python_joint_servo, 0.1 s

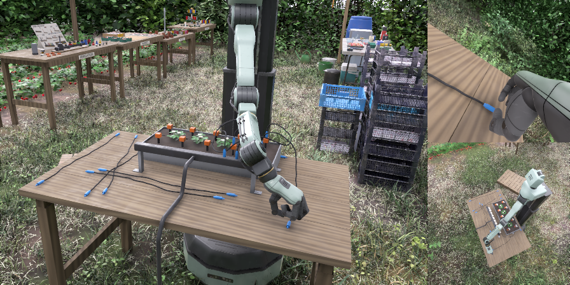R joints -18 38 43 39 -68 -75, 663 322 795, 0 5 -100, 14 99 5, 10, tips 22 36 128, 24 77 131, 8 52 89, -13 48 79. Torso joints 685. Base. Camera 1771 377 1507, -89 -26 -38, -29 96 3
arm.servo_j([-0.308, 0.670, 0.755, 0.679, -1.182, -1.312])
arm.gripper.move(0.010)
arm.move_thumb(0.022, 0.036, 0.128)
arm.move_index(0.024, 0.077, 0.131)
arm.move_middle(0.008, 0.052, 0.089)
arm.move_ring(-0.013, 0.048, 0.079)
torso.move(0.685)
base.move(0.000, 0.000, 0.000)

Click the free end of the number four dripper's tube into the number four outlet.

arm.servo_j([-0.321, 0.669, 0.681, 0.701, -1.117, -1.359])
arm.gripper.move(0.009)
arm.move_middle(0.008, 0.053, 0.089)
arm.move_ring(-0.014, 0.049, 0.079)
